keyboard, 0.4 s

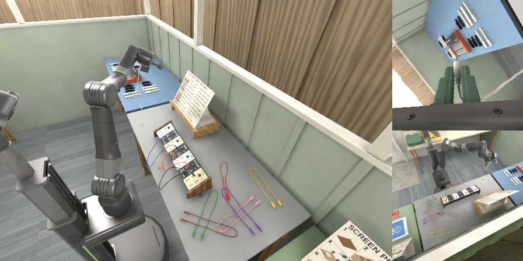R -309 502 1227, -21 54 81, -26 77 -58, 10. Base. Camera 1012, 2 65 76, 100 -2 0

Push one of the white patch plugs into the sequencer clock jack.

> d20 f103 s47 k13 q2 l1 x10
